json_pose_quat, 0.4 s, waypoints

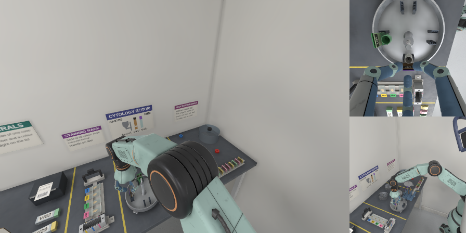R 465 383 114, 1 1 -100, -99 13 0, 25, tips 0 -20 147, 18 10 147, -18 10 147. Base. Head -5 30. Camera 64 202 720, 87 -8 -49, -9 -100 0
{"arm": {"position": [0.465, 0.383, 0.114], "rotation": [0.004, -0.660, 0.751, 0.001], "gripper": 0.025, "thumb": [0.000, -0.020, 0.147], "index": [0.018, 0.010, 0.147], "middle": [-0.018, 0.010, 0.147]}, "base": [0.000, 0.000, 0.000], "head": [-0.088, 0.517]}

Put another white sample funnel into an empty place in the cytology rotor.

{"arm": {"position": [0.469, 0.373, 0.141], "rotation": [0.001, -0.650, 0.760, -0.002], "gripper": 0.026, "thumb": [0.000, -0.021, 0.147]}}
